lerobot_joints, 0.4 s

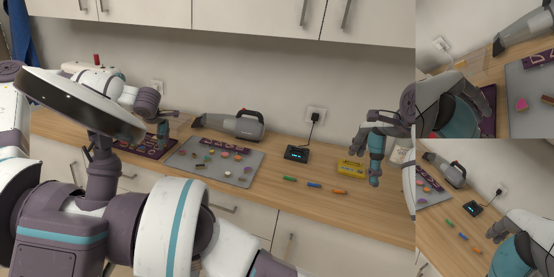R joints -29 68 113 117 99 -98 6, 384 -633 234, 0 0 -100, 100 0 0, 119, tips 21 -14 152, 30 130 154, 6 130 155. L joints 151 36 -101 127 72 -87 100, 645 28 77, 1 0 -100, -99 -16 -1, 31, tips 21 -32 153, 33 -83 155, 9 -82 155. Torso joints 277. Base. Camera -274 -297 623, 87 13 -48, 16 -99 3
{"right_j1.pos": -29.1, "right_j2.pos": 68.4, "right_j3.pos": 113.2, "right_j4.pos": 116.5, "right_j5.pos": 99.3, "right_j6.pos": -98.4, "right_j7.pos": 6.5, "right_grip.pos": 100, "right_thumb_x.pos": 21.3, "right_thumb_y.pos": -13.6, "right_thumb_z.pos": 151.9, "right_index_x.pos": 30.0, "right_index_y.pos": 129.6, "right_index_z.pos": 153.6, "right_middle_x.pos": 5.7, "right_middle_y.pos": 130.2, "right_middle_z.pos": 154.5, "left_j1.pos": 151.2, "left_j2.pos": 36.4, "left_j3.pos": -100.8, "left_j4.pos": 126.8, "left_j5.pos": 71.5, "left_j6.pos": -87.2, "left_j7.pos": 99.8, "left_grip.pos": 26, "left_thumb_x.pos": 21.3, "left_thumb_y.pos": -31.9, "left_thumb_z.pos": 153.3, "left_index_x.pos": 33.3, "left_index_y.pos": -83.4, "left_index_z.pos": 154.9, "left_middle_x.pos": 8.9, "left_middle_y.pos": -82.4, "left_middle_z.pos": 154.6, "t1.pos": 277.5, "forward.pos": 0.0, "left.pos": 0.0, "turn_left.pos": 0.0}

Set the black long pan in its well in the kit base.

{"right_j1.pos": -29.1, "right_j2.pos": 68.3, "right_j3.pos": 113.2, "right_j4.pos": 116.5, "right_j5.pos": 99.4, "right_j6.pos": -98.3, "right_j7.pos": 6.4, "right_grip.pos": 100, "right_thumb_x.pos": 21.2, "right_thumb_y.pos": -13.5, "right_thumb_z.pos": 151.9, "right_index_x.pos": 30.0, "right_index_y.pos": 129.5, "right_index_z.pos": 153.6, "right_middle_x.pos": 5.7, "right_middle_y.pos": 130.2, "right_middle_z.pos": 154.5, "left_j1.pos": 151.0, "left_j2.pos": 29.2, "left_j3.pos": -99.5, "left_j4.pos": 125.3, "left_j5.pos": 73.4, "left_j6.pos": -90.8, "left_j7.pos": 107.3, "left_grip.pos": 18, "left_thumb_x.pos": 21.7, "left_thumb_y.pos": -40.7, "left_thumb_z.pos": 151.3, "left_index_x.pos": 33.3, "left_index_y.pos": -78.3, "left_index_z.pos": 153.8, "left_middle_x.pos": 8.9, "left_middle_y.pos": -77.5, "left_middle_z.pos": 153.5, "t1.pos": 278.0, "forward.pos": 0.0, "left.pos": -0.1, "turn_left.pos": 0.0}
